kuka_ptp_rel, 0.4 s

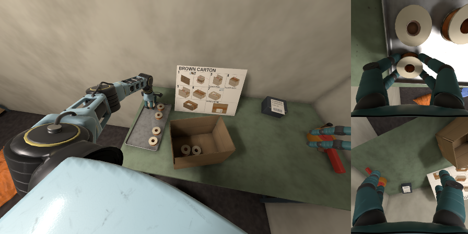R joints 124 79 -104 124 98 -89 -45, 427 -291 377, 27 7 -96, -2 100 6, 112, tips 18 -66 131, 19 67 131, -19 66 131, -19 -66 131. L joints 55 45 -71 40 79 -68 14, 528 467 23, 0 0 -100, -94 -35 0, 33, tips 18 24 131, 19 -25 131, -19 -24 131, -19 25 131. Torso joints 850. Base. Head 29 54. Camera 117 36 679, 50 29 -82, 49 -87 0

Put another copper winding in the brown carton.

R: PTP_REL {A1 0.06, A2 0.17, A3 0.03, A4 0.18, A5 0.00, A6 -0.06, A7 0.03}
L: PTP_REL {A1 1.95, A2 6.17, A3 0.58, A4 10.63, A5 -0.66, A6 -4.68, A7 4.66}
L: GRIP(18.4)
L: SET_thumb({thumb_x 0.3, thumb_y -10.7, thumb_z -2.9})
L: SET_index({index_x 0.0, index_y 14.1, index_z -4.9})
L: SET_middle({middle_x 0.0, middle_y 13.7, middle_z -5.3})
L: SET_ring({ring_x 0.0, ring_y -14.3, ring_z -4.7})
